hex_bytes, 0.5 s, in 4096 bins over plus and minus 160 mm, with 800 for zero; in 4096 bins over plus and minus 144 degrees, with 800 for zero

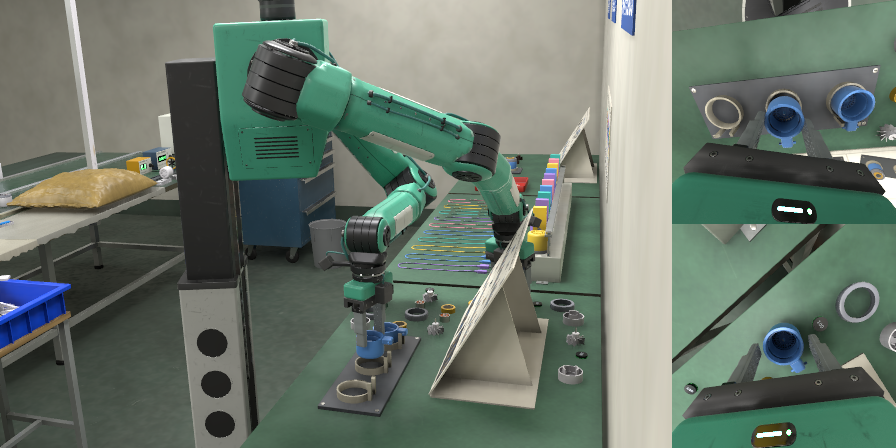R 403 644 1712, 10 99 10, 69 0 -72, 71. L 40 603 1368, 0 100 -1, 58 1 82, 55. Base. Camera 684, -1 26 97, 100 5 0

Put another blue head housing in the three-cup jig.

7FA7FE8138008008005AC7FD801963800800800980800800800
